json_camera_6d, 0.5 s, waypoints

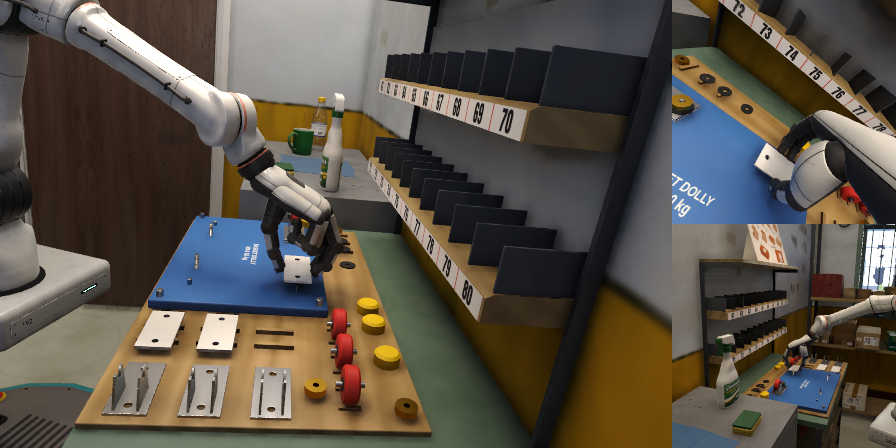R -75 74 892, -10 95 31, 99 6 14, 44, tips 21 37 176, 33 103 178, 9 103 177, -15 61 80, -31 59 72. Base. Camera 423, 12 -94 -31
{"arm": {"position": [-0.075, 0.074, 0.892], "rotation": [-0.111, -0.318, 0.941, 0.989, 0.058, 0.136], "gripper": 0.044, "thumb": [0.021, 0.037, 0.176], "index": [0.033, 0.103, 0.178], "middle": [0.009, 0.103, 0.177], "ring": [-0.015, 0.061, 0.080], "little": [-0.031, 0.059, 0.072]}, "base": [0.000, 0.000, 0.000]}

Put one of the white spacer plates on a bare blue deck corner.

{"arm": {"position": [-0.076, 0.083, 0.894], "rotation": [-0.111, -0.318, 0.941, 0.989, 0.059, 0.137], "gripper": 0.029, "thumb": [0.021, 0.058, 0.170], "index": [0.032, 0.094, 0.176], "middle": [0.009, 0.093, 0.174], "ring": [-0.015, 0.061, 0.079], "little": [-0.031, 0.059, 0.072]}, "base": [0.000, 0.000, 0.000]}
